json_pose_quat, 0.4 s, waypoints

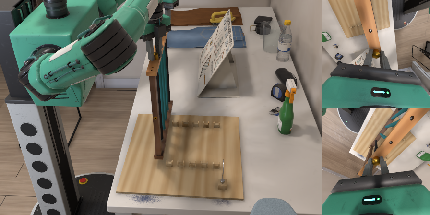R 390 -84 1169, 1 1 -100, 67 74 1, 22. L 389 170 1168, 0 -1 -100, -92 40 -1, 22. Base. Camera 580 -1228 1757, -13 81 -57, 99 12 -5
{"right": {"position": [0.390, -0.084, 1.169], "rotation": [0.001, 0.361, 0.932, 0.006], "gripper": 0.022}, "left": {"position": [0.389, 0.170, 1.168], "rotation": [0.001, 0.546, -0.838, 0.006], "gripper": 0.022}, "base": [0.000, 0.000, 0.000]}

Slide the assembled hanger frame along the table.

{"right": {"position": [0.376, -0.085, 1.140], "rotation": [-0.002, 0.360, 0.933, 0.003], "gripper": 0.000}, "left": {"position": [0.376, 0.173, 1.139], "rotation": [0.002, 0.546, -0.838, 0.001], "gripper": 0.000}}
